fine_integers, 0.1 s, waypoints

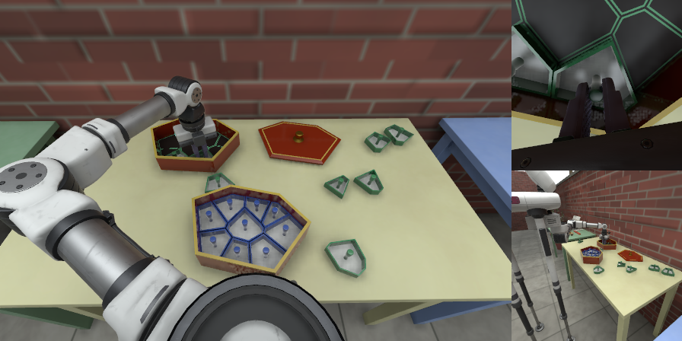R 764 175 50, 0 0 -100, 43 -90 0, 14. Base. Head 0 50. Camera 247 0 583, 65 0 -76, 0 -100 0
76431,17491,4984,30621,6975,-15,1382,0,0,0,8,8694

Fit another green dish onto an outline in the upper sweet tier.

76446,17510,4880,30624,6971,-16,2781,-16,-41,-1,-152,8694
